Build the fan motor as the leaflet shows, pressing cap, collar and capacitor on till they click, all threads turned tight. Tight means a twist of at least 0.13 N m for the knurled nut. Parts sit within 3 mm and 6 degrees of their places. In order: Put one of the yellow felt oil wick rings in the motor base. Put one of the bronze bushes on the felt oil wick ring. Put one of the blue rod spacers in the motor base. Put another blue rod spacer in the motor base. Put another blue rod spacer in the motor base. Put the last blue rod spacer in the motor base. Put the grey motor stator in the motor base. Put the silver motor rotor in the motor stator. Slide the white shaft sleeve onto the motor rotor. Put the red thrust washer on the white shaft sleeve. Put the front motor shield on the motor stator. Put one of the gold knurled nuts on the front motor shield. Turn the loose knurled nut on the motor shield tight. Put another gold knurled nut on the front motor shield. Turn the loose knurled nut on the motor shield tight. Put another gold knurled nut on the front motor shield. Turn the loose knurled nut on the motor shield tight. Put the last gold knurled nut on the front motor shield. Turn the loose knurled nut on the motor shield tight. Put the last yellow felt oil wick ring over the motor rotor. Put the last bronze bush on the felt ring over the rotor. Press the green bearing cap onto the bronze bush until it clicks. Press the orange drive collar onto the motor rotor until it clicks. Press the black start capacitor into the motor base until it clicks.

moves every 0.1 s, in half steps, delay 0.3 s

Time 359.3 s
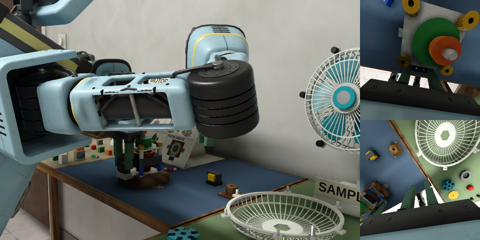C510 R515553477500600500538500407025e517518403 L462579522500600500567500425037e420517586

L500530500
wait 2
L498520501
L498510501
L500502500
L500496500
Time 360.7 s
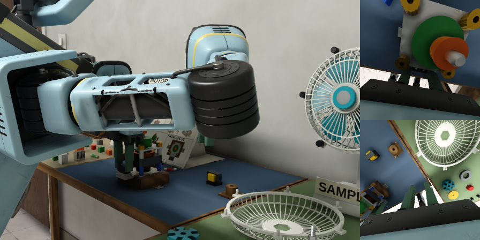C510 R515553477500600500538500407025e517518403 L462581522500600500567500426037e420518585

hold
hold
L500472500
L500440500
L500414500
L497400502
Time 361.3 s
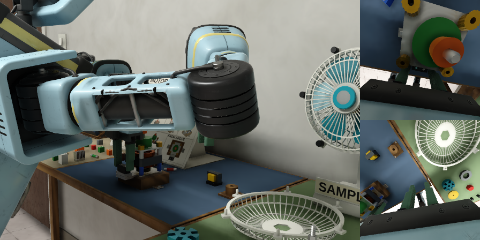C510 R515553477500600500538500407025e517518403 L462580522500600500567500426045e420518585

L491396512e480438504
L480404525499500503515
L464424547
L453446563
L457466558500500500500
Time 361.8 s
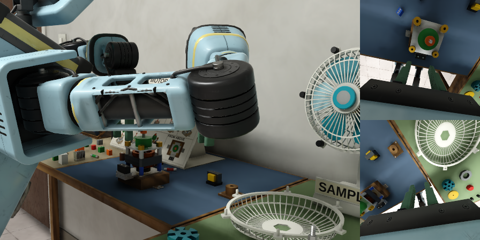C510 R515553477500600500538500407025e517518403 L461557523500600500567500426045e418505586

L469480543
L484490520
hold
hold
hold
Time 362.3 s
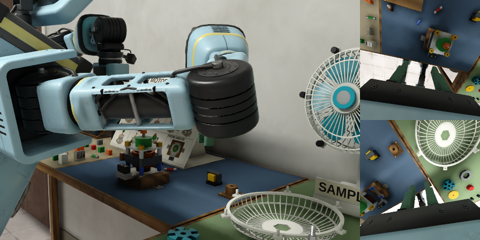C510 R515553477500600500538500407025e517518403 L451543536500600500567500426060e405500596

hold
hold
hold
hold
hold
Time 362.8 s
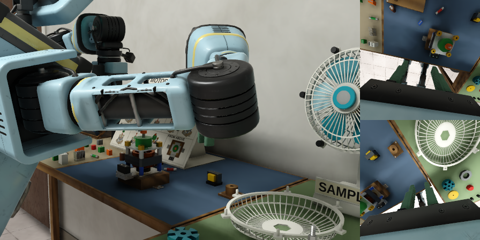C510 R515553477500600500538500407025e517518403 L451543537499600500567501426060e404500596

hold
hold
hold
hold
hold
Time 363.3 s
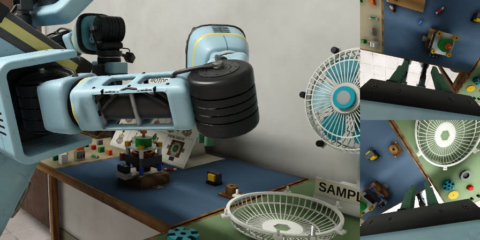C510 R515553477500600500538500407025e517518403 L451543537499600500567501426060e404500596

done
